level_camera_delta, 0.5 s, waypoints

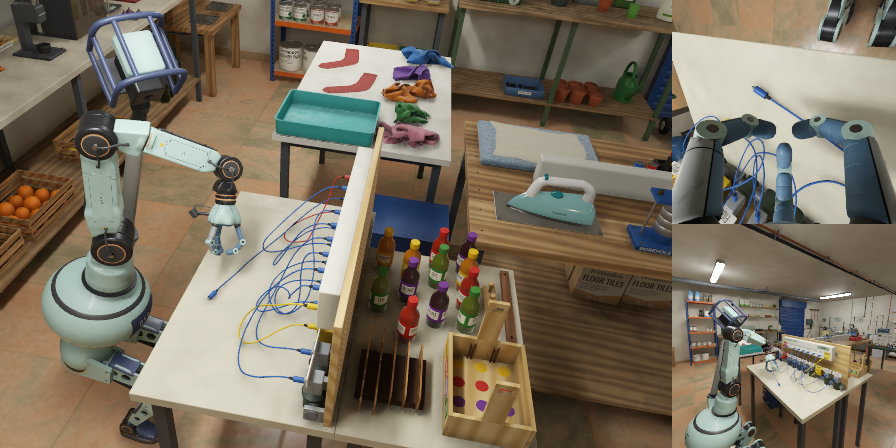R -248 1081 1258, -2 88 -47, 52 41 75, 20, tips 0 -18 133, 16 9 133, -15 9 132. Base. Camera 1165, 5 60 80, 100 -8 0

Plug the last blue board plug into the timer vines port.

R497536436497494532499t500500501i500501500m499499500 B500500500
